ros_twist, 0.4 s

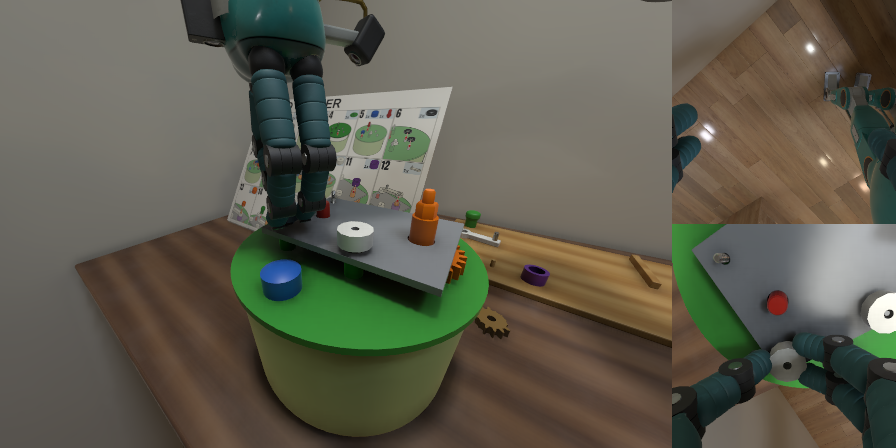R 380 -24 157, -1 1 -100, -97 -26 0, 14, tips 0 -16 145, 12 14 146, -12 16 146. L 233 419 302, 1 0 -100, -1 -100 0, 112, tips 0 65 146, 12 -64 147, -12 -64 147. Base. Head -14 24. Camera 197 -22 216, 89 -22 -41, -24 -97 0

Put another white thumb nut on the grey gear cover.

right_twist: {linear: {x: -0.002, y: -0.004, z: -0.001}, angular: {x: -0.01, y: 0.01, z: -2.23}}
right_gripper: {position: 0.000}
right_thumb: {thumb_x: 0.000, thumb_y: 0.000, thumb_z: 0.000}
right_index: {index_x: 0.000, index_y: 0.000, index_z: 0.000}
right_middle: {middle_x: 0.000, middle_y: 0.000, middle_z: 0.000}
left_twist: {linear: {x: 0.000, y: 0.000, z: 0.000}, angular: {x: 0.00, y: 0.00, z: 0.00}}
left_gripper: {position: 0.112}
left_thumb: {thumb_x: 0.000, thumb_y: 0.000, thumb_z: 0.000}
left_index: {index_x: 0.000, index_y: 0.000, index_z: 0.000}
left_middle: {middle_x: 0.000, middle_y: 0.000, middle_z: 0.000}
cmd_vel: {linear: {x: 0.000, y: 0.000}, angular: {z: 0.000}}
head: {pan: 0.00, tilt: 0.00}
